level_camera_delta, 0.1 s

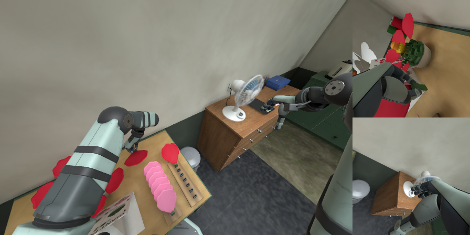R 345 305 306, 0 100 0, 3 0 100, 81, tips 13 -10 103, 18 89 104, 3 90 105, -11 90 102. L -242 613 342, 10 98 -17, 83 1 56, 3, tips 13 -30 104, 13 -53 105, 6 -38 53, -8 -36 47. Base. Camera 825, 0 71 71, 100 0 0

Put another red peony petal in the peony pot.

R500500500500500500500 L472500492499464500497t501487495i502513496m500500500r500500500 B500500500
